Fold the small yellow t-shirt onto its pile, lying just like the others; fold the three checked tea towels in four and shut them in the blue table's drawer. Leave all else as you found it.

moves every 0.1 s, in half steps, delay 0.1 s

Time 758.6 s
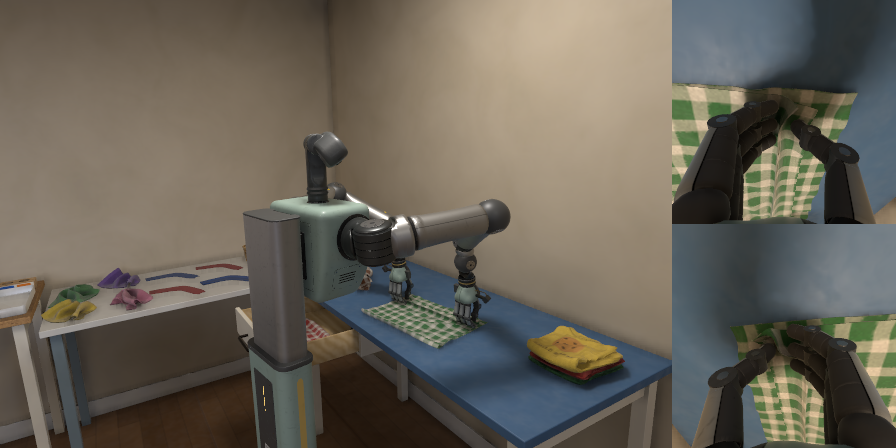C512 R613675626510599510420514442015t500480646i523513647m500512646r477516646e605565554 L564675686512599506580487558016t500517645i523484647m500484647r477484647e495565704

R503498503497500503500t500498499i500506500m500507500r500510501 L503498503t500504500i500496500m500496500r500496500
R503498503497500503500t500502499i500504500m500505501 L503498503499500504500t500501500i500499500m500499500r500499500
R503500503t500498499i500506500m500506501r500509500 L501500502497500503500t500505500i500496500m500496500r500496500
R501500502499500504500t500499500i500503500m500503501r500505500 L503498503497500503500t500501500i500499500m500499500r500499500
R504500501497500503500t500495500i500506500m500505501r500507500 L504498501t500504500i500496500m500496500r500496500
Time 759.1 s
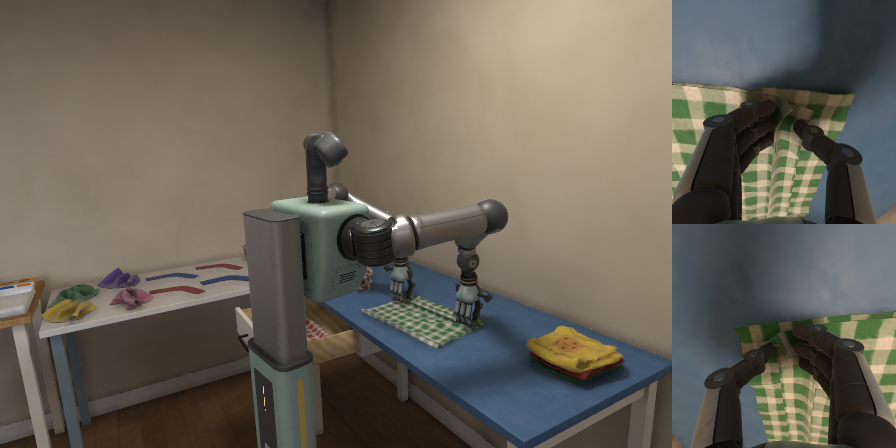C512 R615675627507599508419510442025t500478645i523520647m500521646r477526647e605565557 L565675687509600504580491559024t500521645i523480647m500480647r477480647e497565703

R504498501t500498500i500504500m500502500r500503500 L504498501500500502500t500501500i500499500m500499500r500499500
R504498501498500501500t500495500i500506500m500505500r500505500 L503500503497500503500t500504500i500496500m500496500r500496500
R503500503497500503500t500498500i500503500m500502500r500501500 L503500503t500501500i500499500m500499500r500499500
R503500503t500495500i500505500m500505500r500501500 L503498503497500503500t500504500i500496500m500496500r500496500
R501498502499500504500t500493500i500507500m500507500r500502500 L502498500t500507500i500494500m500494500r500493500
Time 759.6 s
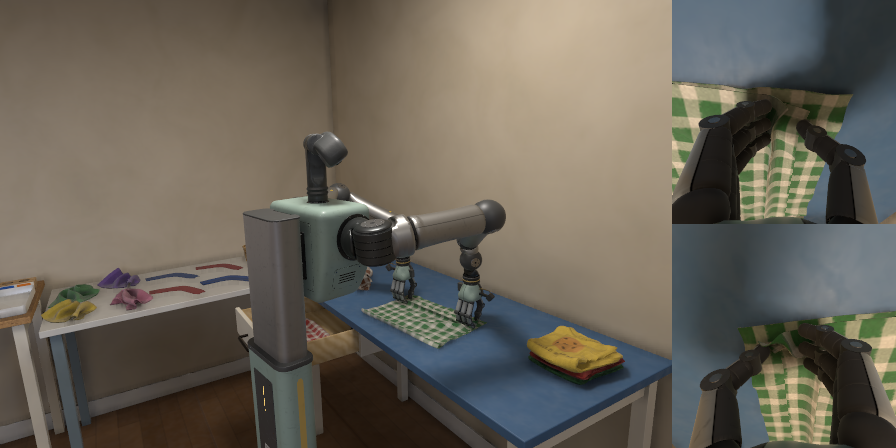C512 R616675627504600505419506442034t500473645i523526647m500525647r477530647e604566559 L566675688506600502581494559030t500524645i523477647m500477647r477477647e499565702

R502498500500500502500t500491500i500511500m500509500r500505500 Lt500510500i500490500m500490500r500490500
Ri500510500r500504500 Lt500510500i500491500m500491500r500491500
Ri500508500r500502500 L498498500
Ri500506500
hold
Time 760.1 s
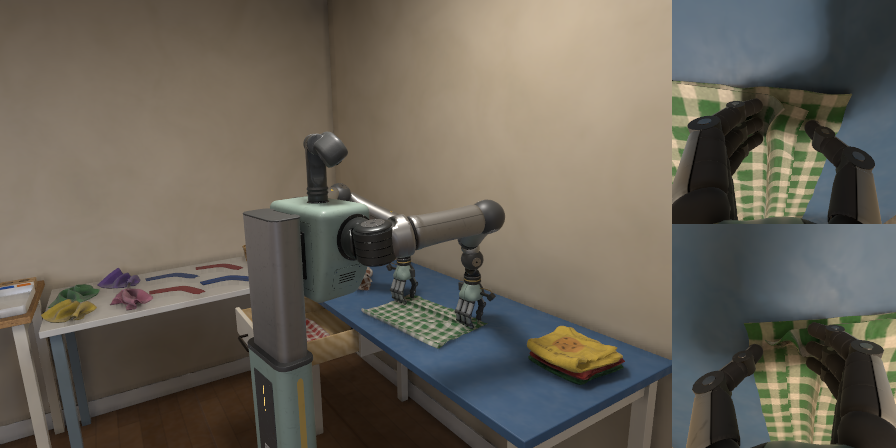C512 R616675628503600505419505442051t500465645i523537646m500534647r477534647e604566560 L567675688505600502581495559050t500535645i523467647m500467647r477467647e499565701

Ri500502500
R499494498i500501500 L500494500
R498488500t500499500m500501500r500501500 L500488500
R500476500i500499500 L500476500t500501500i500499500m500499500r500499500
R500462500i500497500 L498462500
R500450498500500502500t500498500m500501500r500501500 L498450500500500502500i500498500m500498500r500498500
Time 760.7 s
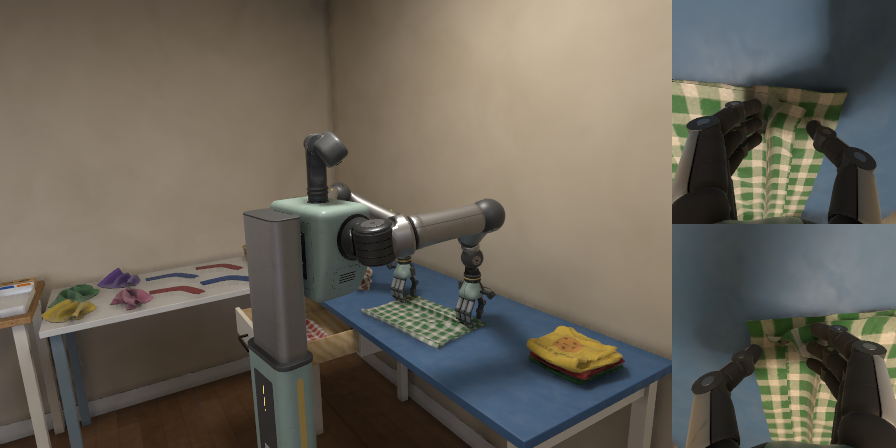C512 R617672628503600505419505442052t500464645i523538646m500534647r477534647e604563559 L567671688505600502581495559052t500536645i523466647m500466647r477466647e499563702

R499444496t500499500 L496444499i500499500m500499500r500499500
R496442493497500503500t500498500m500501500r500501500 L492442498497500503500t500501500i500499500m500499500r500499500
R494442488497500503500t500499500e494464499 L488442497497500505500r500499500
R493446486497500503500 L484446498497500503500
R492454484497500503500 L482454498497500503500
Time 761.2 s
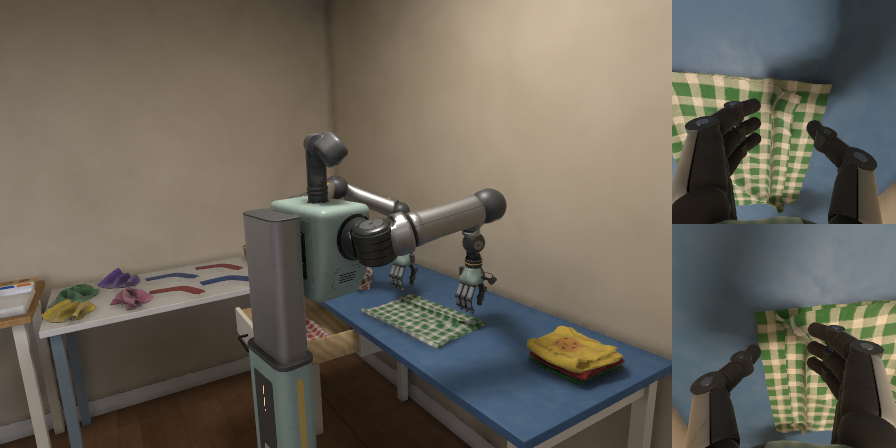C512 R616657626501600503419503442054t500463645i523536646m500535647r477535647e603554556 L565657688502600500581498559054t500536645i523465647m500465647r477465647e495555702

R492466484497500503500i500501500m500501500 L484466498t500501500i500499500m500499500
R494476488 L488476497
R497488495 L494488499500500502500
hold
hold
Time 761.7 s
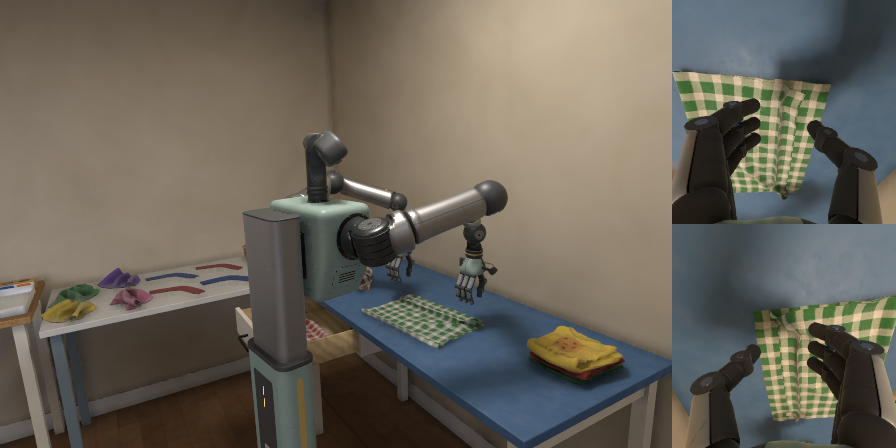C512 R615650624499600502419500442055t500463645i523536646m500536647r477535647e603551554 L563650688501600499581500559055t500537645i523464647m500464647r477465647e493552702

hold
R491500502i500499500m500499500 L502500492i500501500m500501500
R484504508t500502500i500498500m500498500r500498500 L508502485t500498500i500502500m500502500r500502500
R475510519500500502500t500501500i500499500m500499500r500499500 L516508477i500501500m500501500r500501500
R467516525t500506499i500497500m500497500r500497500 L521516470t500492499i500504500m500504500r500504500
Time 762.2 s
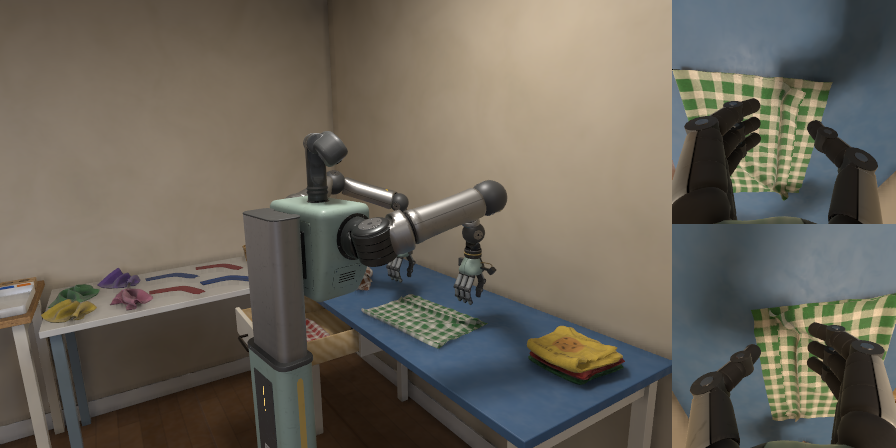C512 R613651625499600502419500442054t500463645i523535646m500535647r477535647e602552556 L564651686501600499581500559054t500537645i523465647m500465647r477465647e496553701

R462522530t500501500i500499500m500499500r500499500 L525524463498502501500t500497500i500503500m500503500r500503500
R462528532498500501500t500504500i500496500m500495500r500495500 L525528463t500495500i500505500m500505500r500505500e545518474
R465532527t500505500i500495500m500495500r500495500 L522532468500500502500t500495500i500505500m500505500r500505500e541518475
R470534522500500502500i500494500m500494500r500494500 L517534473500500502500i500505500m500505500r500505500
R478536513t500505500i500495500m500495500r500495500 L511536480498500501500t500495500i500505500m500506500r500505500
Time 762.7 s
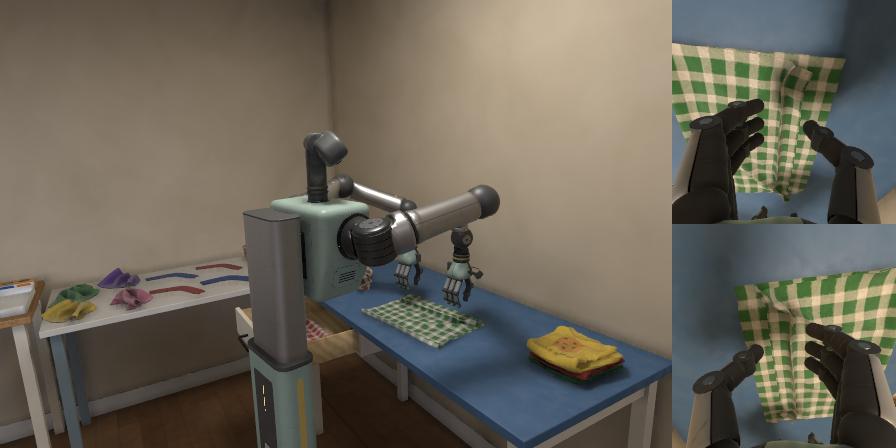C512 R604659633497600500419498442044t500468645i523531647m500530647r477530647e600557565 L571658677499600498581502558042t500530645i523471647m500471647r477471647e506557695

R486540507500500502500t500505500i500495500m500495500r500495500 L507538487t500495500i500505500m500505500r500505500
R494544501t500505500i500495500m500495500r500495500 L501544494t500495500i500505500m500505500r500505500
R496548499t500505500i500495500m500495500r500495500 L497548497t500495499i500503499m500503499r500503499
R499546498t500502500i500499500m500499500r500499500 L494546499t500489497i500506499m500506499r500506499
R499538498t500509498i500496499m500496499r500495499 L498538500500500500500t500499500i500501500m500501500r500501500
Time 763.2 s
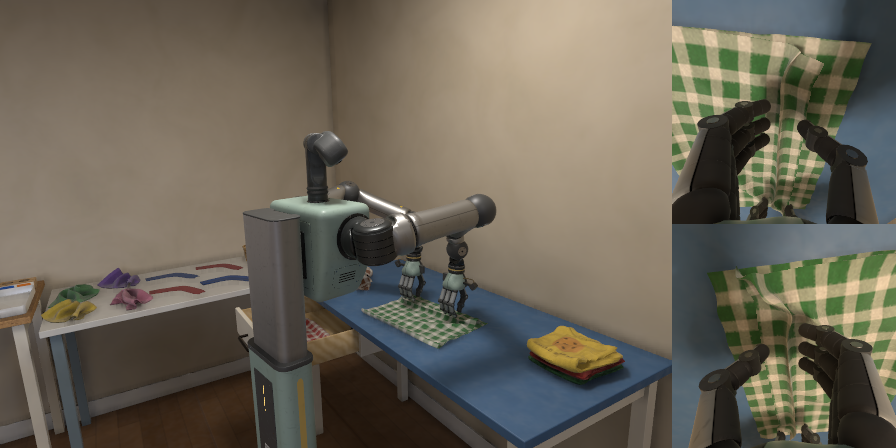C512 R601671635496600500419496442031t500475645i523524647m500523647r477523647e600565569 L572670675498600496581504558029t500524645i523477646m500477646r477477646e509565694

R497526497t500501500i500499500m500499500r500499500 L498528500t500495499i500503500m500503500r500503500
R498516500t500505498i500497499m500497499r500496499 L499516498t500504502i500499501m500499501r500499501
Rt500498500i500499500m500500501r500501500 L497506497t500503501m500499500
Rt500497501 Lt500504501
Ri500500501 Lt500504501
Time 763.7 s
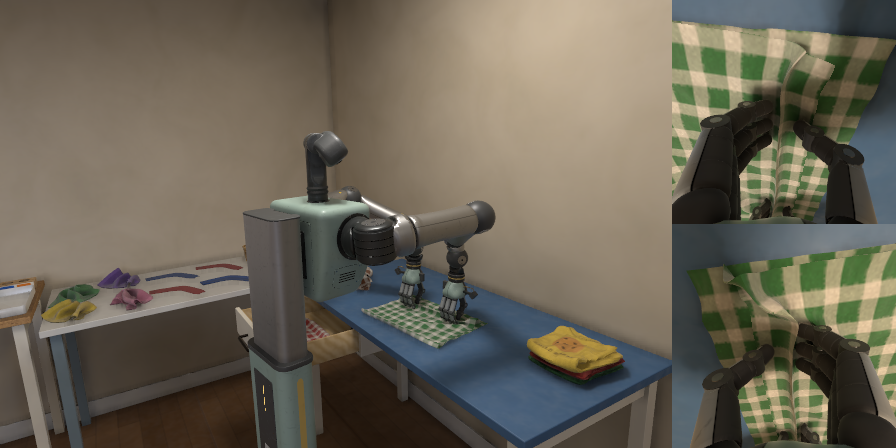C512 R602676635496600500419497442025t500479644i523522646m500521646r477521646e600568569 L572676675498600496581504558025t500521644i523478647m500479647r477478647e510568694

Rt500497502m500501500
Rt500495502i500502501m500503500r500502500 L500500500t500505501i500499500m500499500r500499500
L502500500t500506501i500498500m500498500r500498500
R502502500t500494501m500503500 L501500502m500499500r500499500
Rt500492501i500505500m500503500r500503500 L501500502t500508501i500497500m500497500r500497500
R502502500t500493501i500503500m500501500r500501500 L501500502t500506501i500498500m500499500r500499500
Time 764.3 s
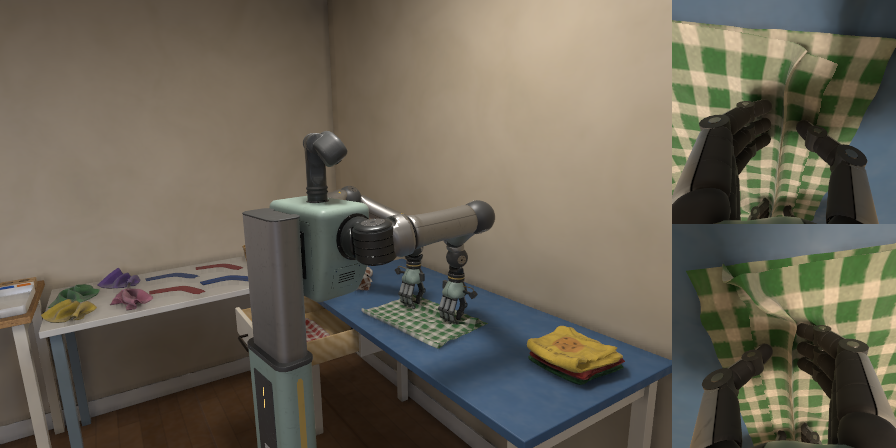C512 R602676635496600500419497442029t500477645i523523647m500524647r477523646e600568569 L572676675498600496581504558030t500525645i523477647m500477646r477477647e510568694

R504502501t500490501i500506500m500503500r500504500 L503500503t500509501i500496500m500496500r500496500
R504502501t500492501i500504500m500501500r500501500 Lt500506501i500498500m500498500r500498500
R504502501t500488501i500507500m500504500r500504500 L501500502t500509500i500496499m500495500r500495499
Rt500491501i500504500m500502500r500502500 L501500502t500506500i500498499m500498500r500498499
R502502500t500489500i500504500m500505500r500505500 L504500501t500509500i500495500m500495500r500495500
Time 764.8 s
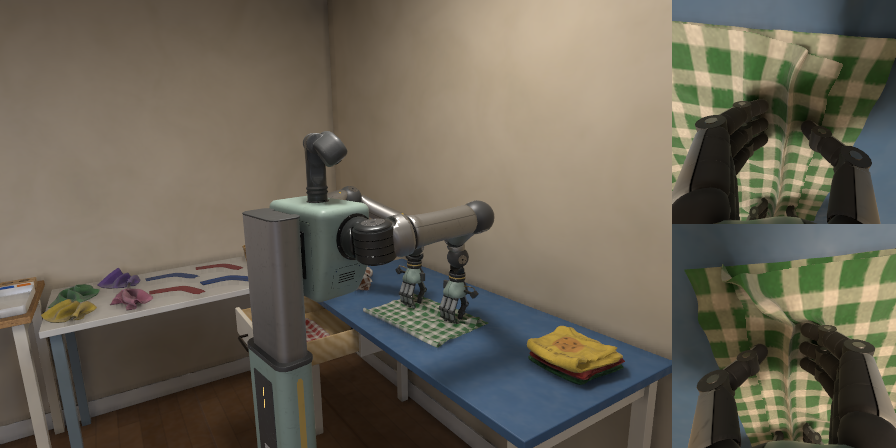C512 R603676636496600500419497441040t500470645i523529647m500527647r477527646e600568570 L573676676498600496581503558041t500531645i523473646m500473647r477473647e510568693

R504502501i500501500m500503500r500503500 L504500501i500497500m500497500r500497500
R504502501t500489500i500503500m500505500r500505500 L501500502t500508500i500495500m500495500r500495500
R504502501i500502500 L501500502
Rt500491500i500505500m500505500r500505500 L501500502t500507500i500495500m500496500r500496500
R504500499i500505500 L502500500t500506500m500496500r500497500
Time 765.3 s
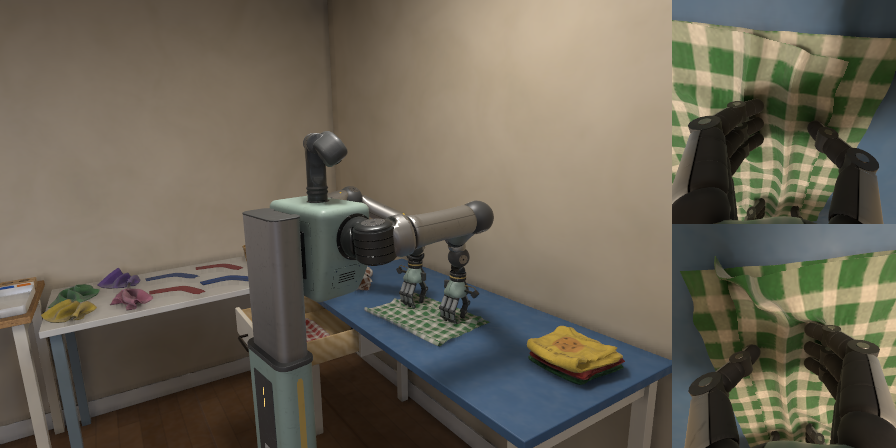C512 R604676636496600500419497442053t500461645i523532647m500532647r477532646e600568571 L574676677498600496581504558053t500539645i523468646m500468647r477467646e511568693

R504500501t500492500i500507500m500504500r500504500 L502500500t500507500i500496500m500496500r500496500
R504500501t500493500i500507500m500504500r500504500 L501500502i500496500m500496500r500496500
R502500500t500493500i500505500m500504500r500504500 L501500502t500506500i500495500m500496500r500496500
R502500500i500504500m500505500r500504500 L501500502i500494500m500496500r500496500
R502500500t500494501i500504500m500504500r500504500 L501500502t500505500i500493500m500496500r500496500
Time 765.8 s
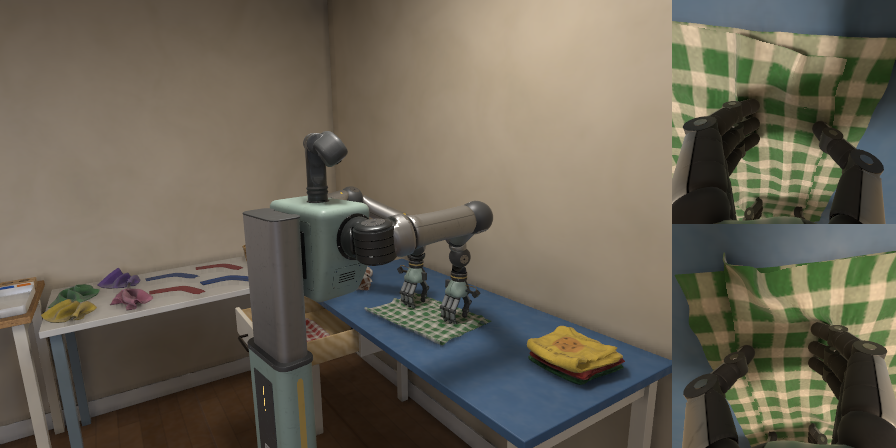C512 R605676637496600500419497442065t500455644i523539646m500537647r477538646e599568571 L575676677498600496581504558064t500544644i523463646m500463646r477462646e511568692

R502500500t500496501 L502500500i500493500
Rt500497501i500503500 L500500500t500503501i500494501
Rt500502500i500498500m500498500r500498500 Li500495501
Rt500509500i500494500m500495500r500495500 L498500500t500501501
Rt500515499i500491500m500492500r500492500 Lt500498500i500501500m500502500r500502500
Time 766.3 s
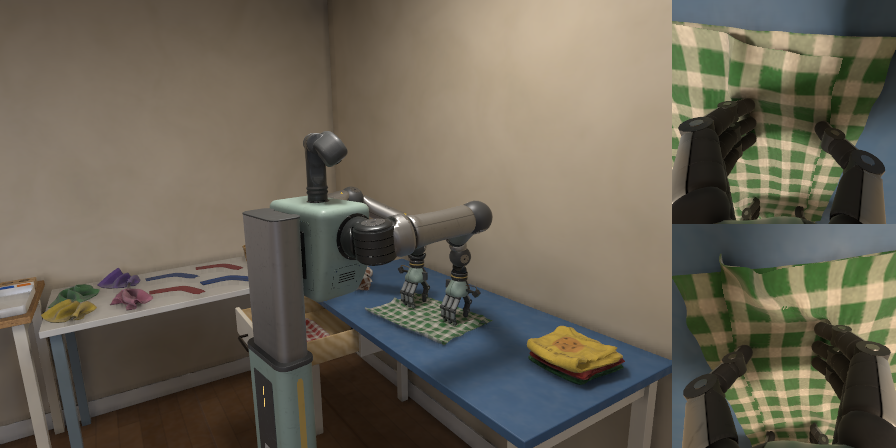C512 R605676637496600500419497442066t500455645i523540646m500539647r477539646e599568572 L576676678498600497581503558068t500546645i523459647m500460646r477459646e512568692

Rt500517498i500491499m500492499r500492499 Lt500494500i500503500m500504500r500504500
Rt500512498i500493499m500493499r500493499 Lt500490499i500506500m500506500r500506500
R499500498t500507499i500494499m500494499r500494499 Lt500490499
Ri500495500m500495500r500495500 Li500505500m500504500r500504500
Rt500501501 Lt500495500i500504500m500504500r500504500
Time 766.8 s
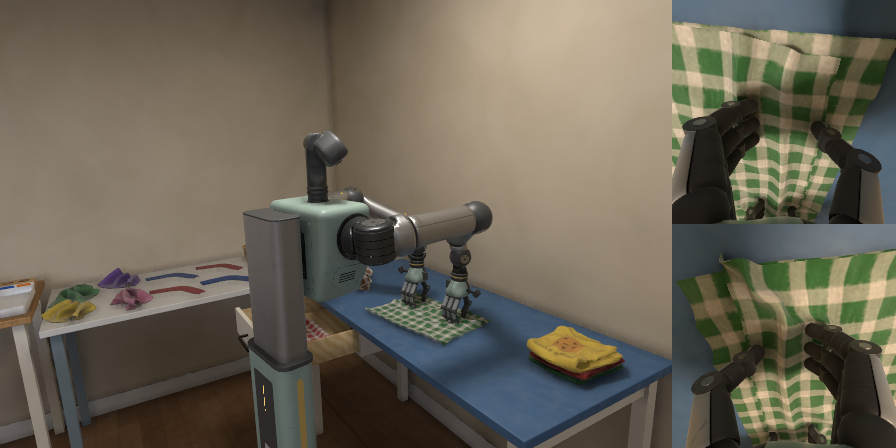C512 R605676637496600500419497442043t500469643i523531646m500530646r477530645e599569572 L576676678498600497581503558056t500538644i523464647m500465646r477464646e512568692

R499494498t500499501i500498501r500498501 L499496498
R499486498 L499486498t500499500i500503500
R498474500i500499501r500499501e498478501 L499472498t500499500m500502500r500502500
R498458500500502500500t500499501i500502501m500504501r500503501e495470503 L498458500500502500500t500503500i500496500m500496500r500496500
R493454496500508500500t500497501i500505500m500506501r500506500e499478498 L498456500500510500500i500496500
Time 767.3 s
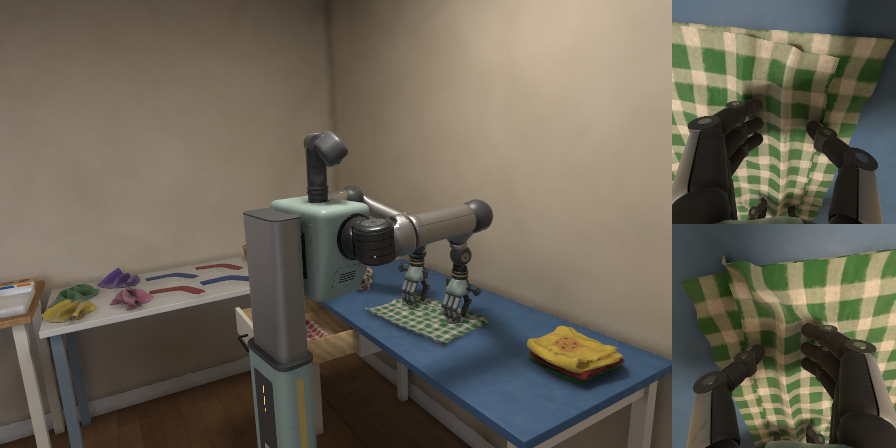C512 R606673637496600500419497442041t500468644i523528647m500527646r477527647e599564571 L576672678498600496581504558049t500535644i523468647m500468647r477468646e511565693

R483462492500522498500t500494501i500508500m500509501r500509500 L502462500502522499500t500506500i500493500m500492500r500492500
R470474487500532498500t500498500i500503500m500503500r500503500 L506472499502530499500t500502500i500498500m500497500r500498500
R459480482499534498500t500496500i500504500m500504500r500504500 L512478501500534498500t500503500i500497500m500497500r500497500
R448482477499534498500t500498500i500502500m500501500r500502500 L514480501500534500500t500501500i500499500m500499500r500499500e518478477
R438482475500534498500t500496500i500504500m500504500r500504500 L516482502502534499500e520482476
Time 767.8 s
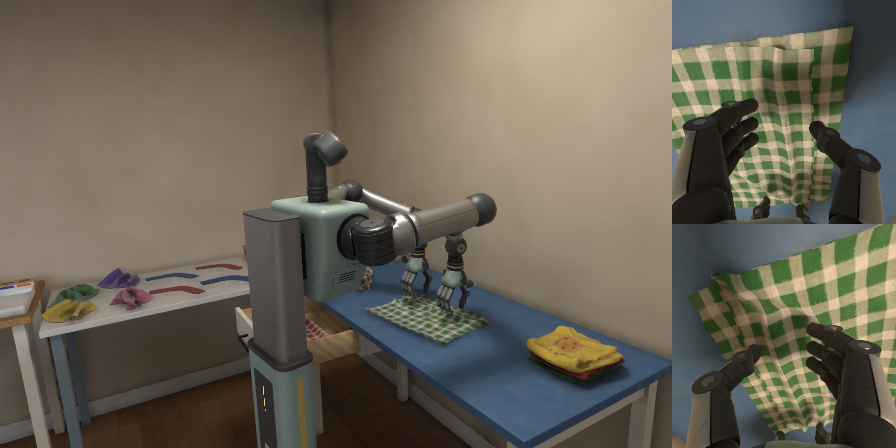C512 R599664634498600500407498462053t500464645i523534647m500534647r477534647e601562566 L578664678498600498593502537060t500539644i523462647m500462647r477462646e512559690

R433484472500534500500t500498500i500502500m500502500r500502500 L518484502502534499500t500499500i500501500m500501500r500501500e520488476
R430488473500536500500t500498500i500502500m500502500r500502500 L520486503500536498500
R432492476499534498500t500500499i500500499r500500499e500498500 L520490501500534498500m500501500r500501500
R439492480499534498500i500499500r500499500e497486505 L518492500500534498500t500496500i500502500m500502500r500502500
R448494486500534500500t500501500m500499500e493484511 L515494497500534498500t500499500i500501500m500501500r500501500
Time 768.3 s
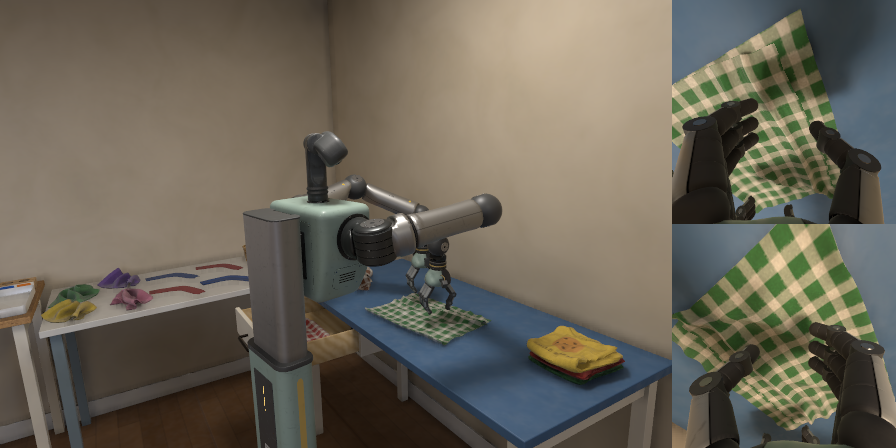C512 R581661628500600501400500494057t500462645i523537646m500537647r477537646e602560563 L583661679499600499600501506059t500539644i523463647m500462647r477462646e516555685

R455496489500536500500 L513496497502534499500t500498500i500502500m500501500r500501500e513510487
R463498493500534500500t500501500 L512498493502534500500t500494500i500504500m500503500r500503500e516516485
R467500499500534500500i500499500 L512500491500534502500t500499500i500501500m500501500r500501500
R469500503502534500500t500501500m500499500r500499500 L513500489500534502500t500496500i500502500m500502500r500502500
R469502503502534500500e497506512 L513502487500534500500t500501500i500499500e519514480
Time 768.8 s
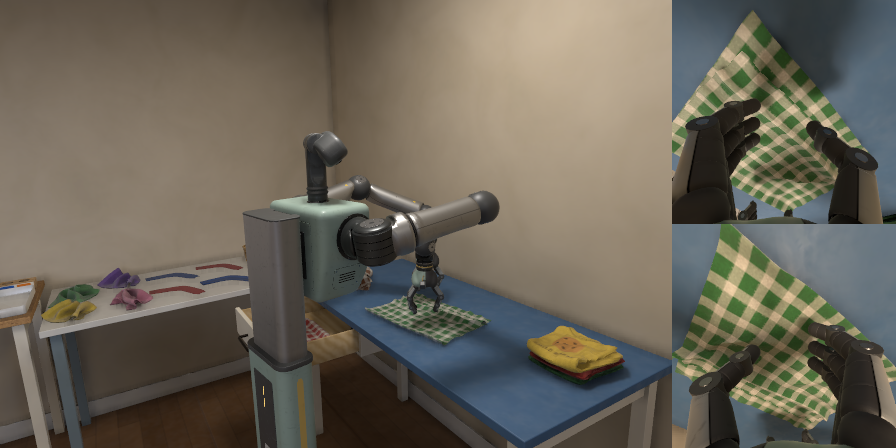C512 R571661626500600501403500526055t500463645i523536647m500536647r477536647e601561565 L588660678498600500596502474053t500535645i523465647m500465647r477464647e520556680

R470502503501534502500t500501500e494500515 L514502483500534500500i500501500e517518481
R470502507502536500500t500505500i500497500m500497500r500498500e494500515 L515504481500534502500
R471504510502534500500t500501500i500499500m500499500r500499500 L517502479500534502500m500501500r500501500
R473506510502534500500i500499500m500499500r500499500 L518504477500534502500e524518469
R473508512502534500500i500499500m500499500r500499500 L516506475500534502500t500499500m500501500r500501500e524522469
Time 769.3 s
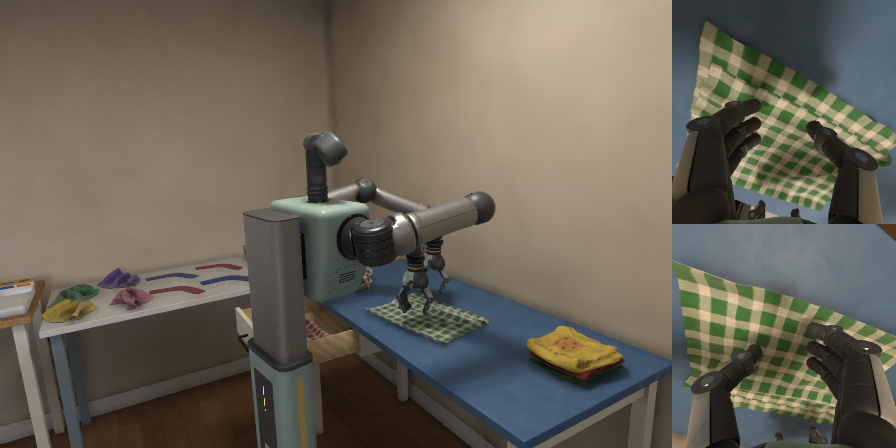C512 R563662628500600502417498555051t500465645i523534647m500534647r477534647e599562570 L592661673497600500583503444053t500536645i523466647m500465647r477465647e525559674

R474510516502534500500 L517510473500534502500r500501500e525524465
R477510517502534500500t500501500 L516510475500534500500i500501500e523520464
R482510516502530500500 L514510477500530500500m500501500r500501500e520520466
R485508513502524500500 L509508478500524500500e517524471
R490506508502514500500 L504506484500514500500
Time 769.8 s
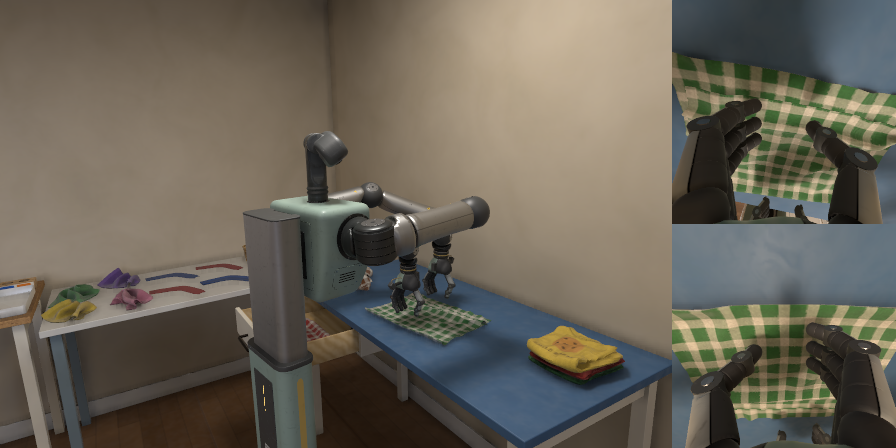C512 R558665632500600504437497578051t500465645i523533647m500534647r477534647e597566575 L597664667496600501563503422051t500535645i523467647m500466647r477466647e530564667

R495502505502508500500 L500504492500508500500
L499502498
hold
hold
hold
hold
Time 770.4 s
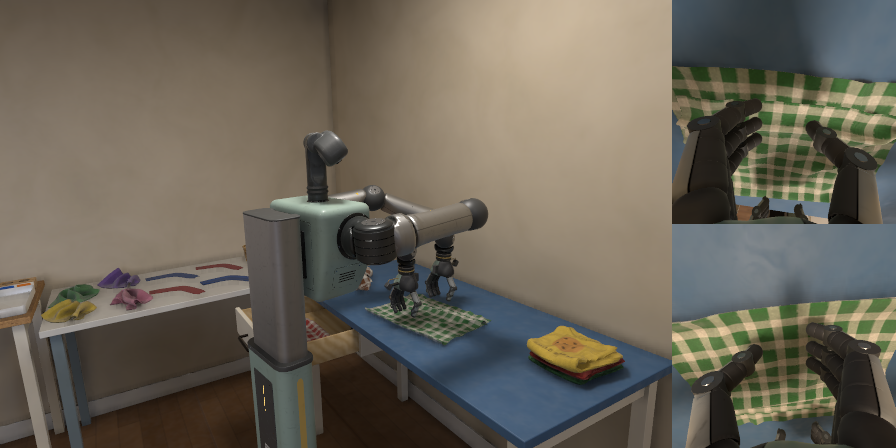C512 R557665633500600505441496581050t500465645i523533647m500534647r477534647e597567575 L598665665496600501558504419051t500535645i523467647m500467647r477466647e531565666

hold
R500498500
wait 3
R496504499 L496504499
R494512501 L497510497
R492524500 L497522497
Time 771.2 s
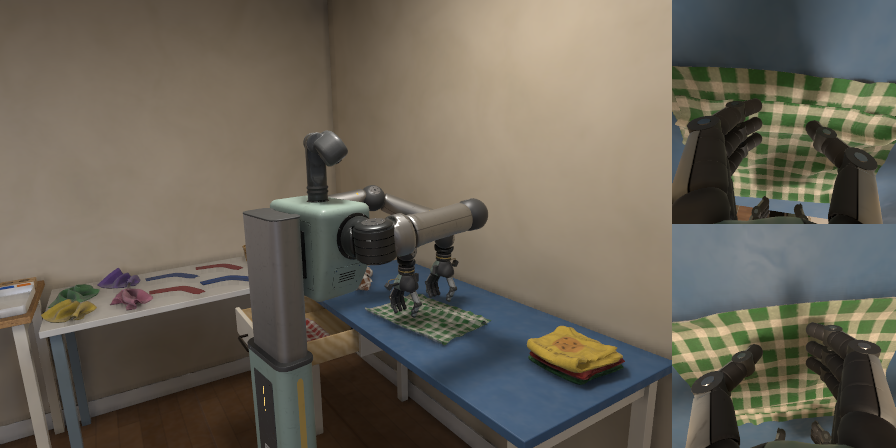C512 R557667633500600505441496581050t500465645i523533647m500534647r477534647e597567576 L598667665495600501558503419051t500535645i523467647m500467647r477466647e531565666

R490534500 L497532497
R492538498 L497538497e506542491
R494536499 L497536497e508546494
R496526499 L494526499
R498516500 L496516499
